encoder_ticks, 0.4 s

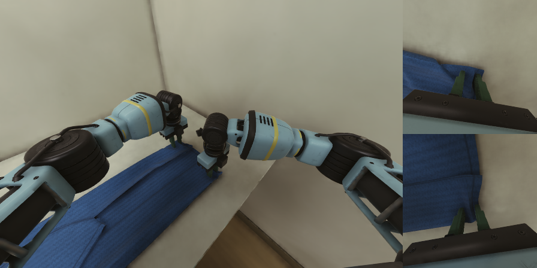R joints 102 24 -82 96 75 -93 31, 498 -80 18, 0 -1 -100, 64 -77 0, 24. L joints 110 0 -87 37 -97 84 -103, 658 59 17, 0 0 -100, 64 -77 0, 23. Torso joints 379. Base. Head -6 43. Camera 206 -8 486, 73 -7 -68, -10 -99 0
3211,2320,1109,3145,2900,994,2402,24,3300,2045,1054,2468,941,3007,876,23,379,0,0,2048,1982,2538

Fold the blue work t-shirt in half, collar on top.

3208,2318,1107,3150,2894,996,2409,18,3298,2053,1053,2478,942,3010,882,19,379,0,0,2048,1984,2538
